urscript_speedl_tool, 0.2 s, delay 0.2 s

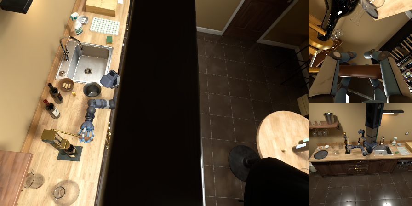R -270 1501 371, -6 0 -100, 99 -13 -5, 36, tips 0 -25 146, 24 0 146, -3 28 146, -26 -1 146. Base. Camera 1793, 16 89 43, 98 -18 0

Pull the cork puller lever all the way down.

speedl(in_tool([-0.001, 0.003, -0.006, 0.00, -0.02, 0.02]), a=5)
rq_move(133)
set_thumb([0.000, -0.035, 0.003])
set_index([0.035, 0.000, 0.002])
set_middle([0.004, 0.047, 0.000])
set_ring([-0.051, 0.003, 0.000])
set_base([0.000, 0.000, 0.00])
